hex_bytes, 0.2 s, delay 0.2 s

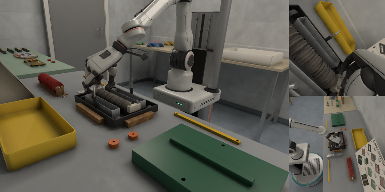R -187 287 797, -23 94 25, -73 0 -69, 35, tips 21 27 163, 22 105 164, 9 62 105, -14 57 94, -31 55 84. Camera 1145, 1 35 93, 100 -4 0

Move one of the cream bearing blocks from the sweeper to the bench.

800800800800800800D0E8018178008037DF809800800800800800800800800800
